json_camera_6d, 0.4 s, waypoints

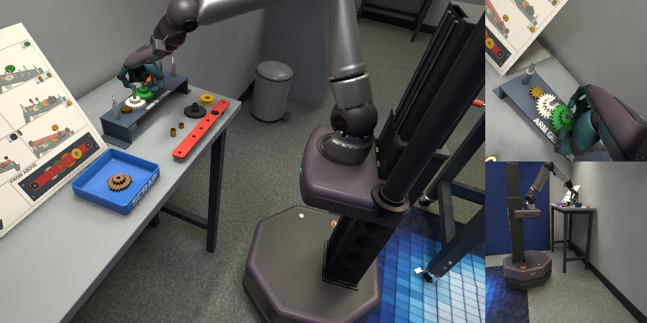R -259 -182 839, -8 73 68, -99 -16 5, 24, tips 16 19 107, 17 74 108, 6 43 71, -10 40 62, -22 41 55. Base. Camera 1357, 10 -73 -68
{"arm": {"position": [-0.259, -0.182, 0.839], "rotation": [-0.142, 0.668, -0.730, -0.986, -0.158, 0.047], "gripper": 0.024, "thumb": [0.016, 0.019, 0.107], "index": [0.017, 0.074, 0.108], "middle": [0.006, 0.043, 0.071], "ring": [-0.010, 0.040, 0.062], "little": [-0.022, 0.041, 0.055]}, "base": [0.000, 0.000, 0.000]}

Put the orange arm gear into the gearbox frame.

{"arm": {"position": [-0.257, -0.198, 0.825], "rotation": [-0.142, 0.669, -0.730, -0.986, -0.158, 0.047], "gripper": 0.024, "thumb": [0.016, 0.020, 0.107], "index": [0.017, 0.074, 0.108], "middle": [0.006, 0.043, 0.074], "ring": [-0.010, 0.040, 0.065], "little": [-0.021, 0.039, 0.059]}, "base": [0.000, 0.000, 0.001]}
